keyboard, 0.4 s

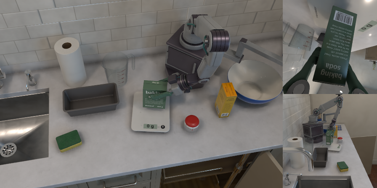R 58 977 785, -85 52 8, -8 1 -100, 49. Camera 1121, 0 79 62, 100 0 0

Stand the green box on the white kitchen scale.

> d1 f28 s1 x10
